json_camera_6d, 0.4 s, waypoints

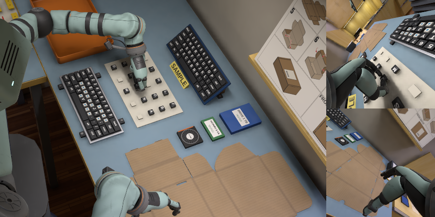R -22 251 1297, -7 59 80, 96 -17 21, 81, tips 13 -10 103, 18 89 104, 3 90 105. L -81 -72 1761, -6 59 80, -43 -74 52, 6, tips 14 -25 90, 15 -50 92, 6 -37 57. Base. Camera 1393, 7 -59 -80
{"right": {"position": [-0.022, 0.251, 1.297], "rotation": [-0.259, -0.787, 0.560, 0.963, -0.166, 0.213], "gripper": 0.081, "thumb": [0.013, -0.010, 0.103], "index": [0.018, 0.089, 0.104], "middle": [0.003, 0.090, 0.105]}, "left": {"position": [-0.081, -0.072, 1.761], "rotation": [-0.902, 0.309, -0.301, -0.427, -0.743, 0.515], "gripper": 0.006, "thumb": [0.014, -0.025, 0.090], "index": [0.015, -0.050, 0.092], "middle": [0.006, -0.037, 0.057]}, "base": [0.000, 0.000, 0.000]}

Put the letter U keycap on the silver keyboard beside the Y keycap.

{"right": {"position": [-0.023, 0.251, 1.297], "rotation": [-0.259, -0.788, 0.559, 0.963, -0.166, 0.213], "gripper": 0.081, "thumb": [0.013, -0.010, 0.103], "index": [0.018, 0.089, 0.104], "middle": [0.003, 0.090, 0.105]}, "left": {"position": [-0.155, -0.042, 1.710], "rotation": [-0.902, 0.309, -0.301, -0.426, -0.743, 0.516], "gripper": 0.000, "thumb": [0.014, -0.028, 0.089], "index": [0.015, -0.048, 0.091], "middle": [0.005, -0.037, 0.058]}, "base": [0.000, 0.000, 0.000]}
